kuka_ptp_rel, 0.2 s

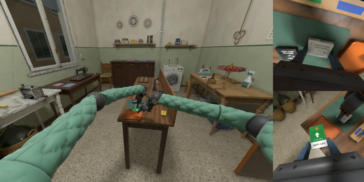R joints 82 32 -86 102 74 -51 13, 832 70 910, 33 56 -76, 86 -50 0, 53. L joints 87 12 -98 47 81 -90 -55, 1045 122 820, 1 26 -96, -100 1 0, 70. Torso joints 588. Camera 159 11 1382, 91 12 -40, 13 -99 0

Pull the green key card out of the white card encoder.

R: GRIP(47.3)
L: GRIP(81.6)
